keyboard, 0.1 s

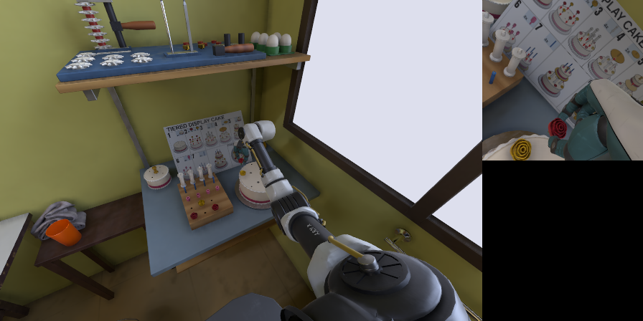R 0 542 644, -1 100 -1, -68 0 74, 13, tips 15 27 124, 15 64 126, 7 45 63, -10 42 56, -22 42 51. Base. Head -32 40. Camera 699, 0 65 76, 100 0 0

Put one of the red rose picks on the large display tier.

> d14 f3 w7 e1 x13
